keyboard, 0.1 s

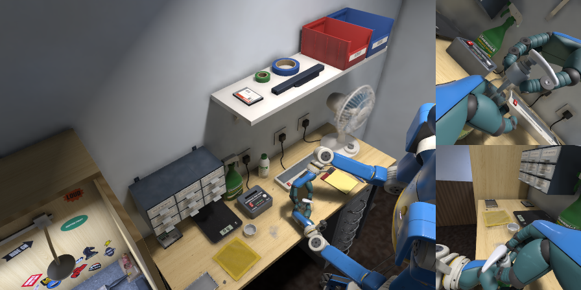R 270 1099 831, 4 82 -57, -100 2 -5, 21, tips 15 29 124, 22 65 125, 4 65 124. L 295 1164 884, 42 3 91, 90 -9 -42, 0, tips 13 -42 122, 19 -35 76, 5 -33 74. Base. Camera 1975, -6 66 75, 100 9 0

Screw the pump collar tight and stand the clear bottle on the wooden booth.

R> x15
